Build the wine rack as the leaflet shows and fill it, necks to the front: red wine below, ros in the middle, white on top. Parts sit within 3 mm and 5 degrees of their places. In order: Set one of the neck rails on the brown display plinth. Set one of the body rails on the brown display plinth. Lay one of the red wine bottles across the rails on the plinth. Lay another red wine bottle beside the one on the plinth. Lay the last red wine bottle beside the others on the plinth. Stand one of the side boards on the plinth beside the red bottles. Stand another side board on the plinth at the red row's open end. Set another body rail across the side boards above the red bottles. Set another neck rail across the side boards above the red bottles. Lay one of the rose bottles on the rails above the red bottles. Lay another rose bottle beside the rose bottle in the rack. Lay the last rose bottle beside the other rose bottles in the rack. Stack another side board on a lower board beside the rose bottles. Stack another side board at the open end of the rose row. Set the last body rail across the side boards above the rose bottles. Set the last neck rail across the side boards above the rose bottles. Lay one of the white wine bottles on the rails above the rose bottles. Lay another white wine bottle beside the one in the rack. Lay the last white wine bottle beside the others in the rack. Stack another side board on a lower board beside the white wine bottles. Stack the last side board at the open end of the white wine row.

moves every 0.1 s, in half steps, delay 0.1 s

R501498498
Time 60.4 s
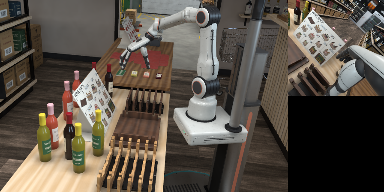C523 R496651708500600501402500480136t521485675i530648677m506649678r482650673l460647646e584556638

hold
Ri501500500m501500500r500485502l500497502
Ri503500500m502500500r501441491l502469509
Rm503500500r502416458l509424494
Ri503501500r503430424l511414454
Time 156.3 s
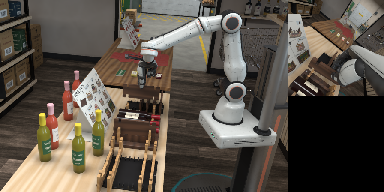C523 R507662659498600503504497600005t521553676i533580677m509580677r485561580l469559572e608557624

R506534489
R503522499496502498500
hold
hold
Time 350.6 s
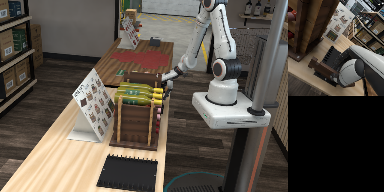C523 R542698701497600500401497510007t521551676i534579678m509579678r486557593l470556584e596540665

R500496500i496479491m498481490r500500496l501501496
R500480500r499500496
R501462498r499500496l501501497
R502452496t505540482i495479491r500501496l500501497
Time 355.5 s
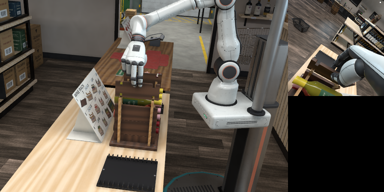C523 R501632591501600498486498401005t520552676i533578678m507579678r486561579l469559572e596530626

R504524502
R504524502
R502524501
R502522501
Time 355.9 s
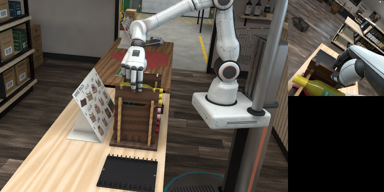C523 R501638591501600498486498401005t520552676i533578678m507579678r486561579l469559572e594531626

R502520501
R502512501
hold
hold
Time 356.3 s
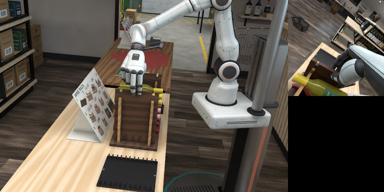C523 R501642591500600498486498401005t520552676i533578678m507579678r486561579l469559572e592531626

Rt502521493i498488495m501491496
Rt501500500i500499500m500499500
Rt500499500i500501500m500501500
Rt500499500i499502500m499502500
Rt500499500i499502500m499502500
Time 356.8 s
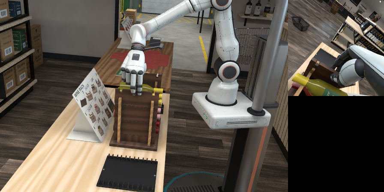C523 R501642591500600498486498401010t520549677i534579678m507580678r486561579l469559572e592531626

Rt500498500i500503500m499503500
Rt500494500i500508500m501507500r500498505l501498503
Rt501495500m502506500l501497505
Rt501498500i500505500r500497509l501497508
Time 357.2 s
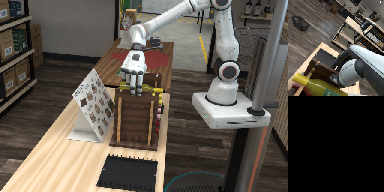C523 R501643591500600498486498401019t520545677i533585678m507586678r486560582l469558574e592531626

Rr500499506
R501490503r500500505l500500504
R501472503r500500503l500500502
R504458502t500495500i500505500m500505500r500500503l501500503
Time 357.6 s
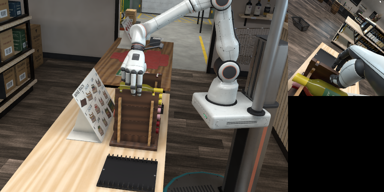C523 R501641591500600498486498401022t521544677i533588678m508588678r486559590l469556581e592531626

R505450503t500490500i500511500m500511500
R516440504t500485500i500515500m500515500r500499502l501500502
R533426510t500483500i500517500m500517500
R549416514t500486500i500514500m500514500r500499501
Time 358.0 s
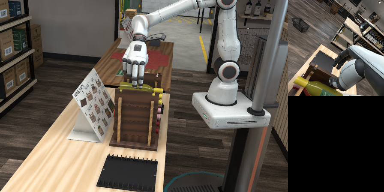C523 R503629592500600498486498401047t521532677i533601678m508601678r486558593l470556584e598530626

R559408517t500491500
R559414517r500500501
R551426515
R537444510
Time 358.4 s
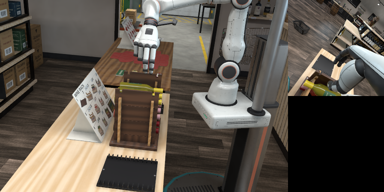C523 R515610596499600497485497401070t521521677i533612678m509612678r486557594l470556584e615528625

R526460507
R516478504
R507492504
R502498501
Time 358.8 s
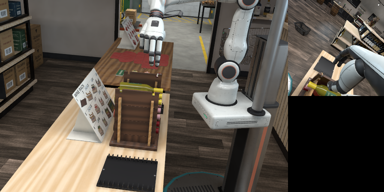C523 R520602597499600497486497401070t521521677i533612678m509612678r486557594l470556584e623528625

hold
hold
hold
hold
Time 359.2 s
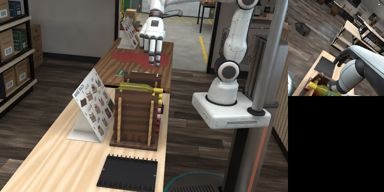C523 R520602597500600498486498401070t521521677i533612678m509612678r486557594l470556584e622528625

hold
hold
hold
hold
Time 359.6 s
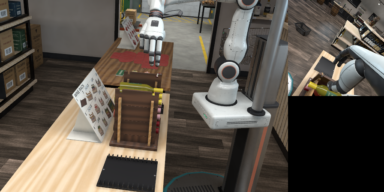C523 R520602597500600498486498401070t521521677i533612678m509612678r486557594l470556584e622528625

hold
hold
hold
hold
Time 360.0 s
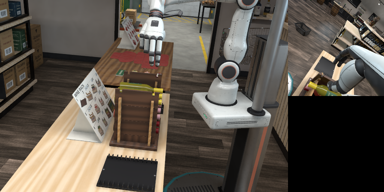C523 R520602597500600498486498401070t521521677i533612678m509612678r486557594l470556584e622528625

done
